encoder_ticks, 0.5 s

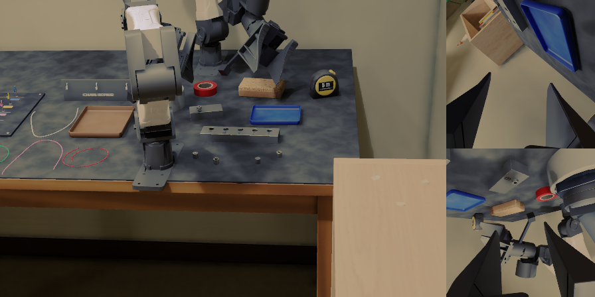R joints 110 -51 144 46 125 31, 70 -102 123, 35 70 -62, -90 42 -3, 60. L joints 44 -14 161 -40 72 34, 258 3 89, 44 -86 -27, 61 51 -60, 75. Camera 492 -1675 788, -18 87 -47, 98 18 -5
3302,1469,3684,2576,3467,2404,60,2548,1886,3875,1598,2865,2430,75

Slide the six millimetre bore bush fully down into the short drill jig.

done
